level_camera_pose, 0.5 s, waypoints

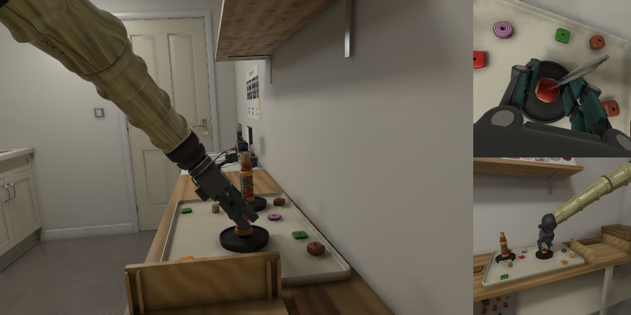R 6 268 706, 61 79 6, 11 0 -99, 50. Camera 343, -1 17 98, 100 5 0
R501567427561579506511500401050

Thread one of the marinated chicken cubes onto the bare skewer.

R515546428561579507511500401050
